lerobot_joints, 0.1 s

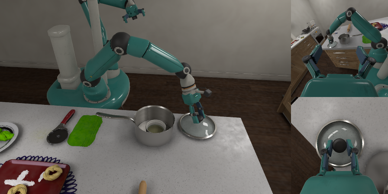R joints 7 33 87 123 -42 66, 624 -383 53, 39 -34 -85, -64 -77 1, 40. L joints 8 -31 132 67 76 59, 266 91 366, 28 -96 -10, -92 -23 -32, 96. Torso joints 520. Camera 442 -1095 677, -8 80 -59, 100 10 0
{"right_j1.pos": 7.0, "right_j2.pos": 32.7, "right_j3.pos": 87.0, "right_j4.pos": 123.1, "right_j5.pos": -42.0, "right_j6.pos": 66.4, "right_grip.pos": 41, "left_j1.pos": 7.8, "left_j2.pos": -31.3, "left_j3.pos": 132.4, "left_j4.pos": 66.9, "left_j5.pos": 76.4, "left_j6.pos": 59.2, "left_grip.pos": 100, "t1.pos": 520.0}

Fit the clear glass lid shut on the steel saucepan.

{"right_j1.pos": 7.0, "right_j2.pos": 32.8, "right_j3.pos": 86.9, "right_j4.pos": 123.1, "right_j5.pos": -42.1, "right_j6.pos": 66.3, "right_grip.pos": 0, "left_j1.pos": 7.8, "left_j2.pos": -31.2, "left_j3.pos": 132.4, "left_j4.pos": 66.9, "left_j5.pos": 76.4, "left_j6.pos": 59.2, "left_grip.pos": 100, "t1.pos": 519.9}
